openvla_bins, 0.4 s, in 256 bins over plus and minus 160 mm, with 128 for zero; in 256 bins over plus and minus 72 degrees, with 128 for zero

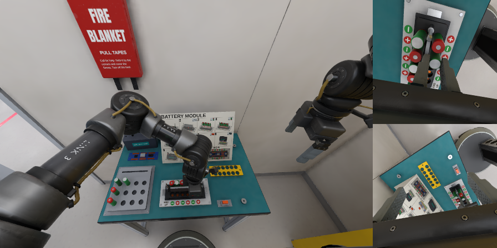R 344 59 414, 0 71 70, -25 68 -69, 110. L 31 294 599, 0 71 70, 5 70 -71, 20. Base. Head -2 45. Camera 709, 0 -71 -70

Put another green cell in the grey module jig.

128 128 128 128 128 128 255 128 133 133 128 128 128 22 128 128 128 128 128
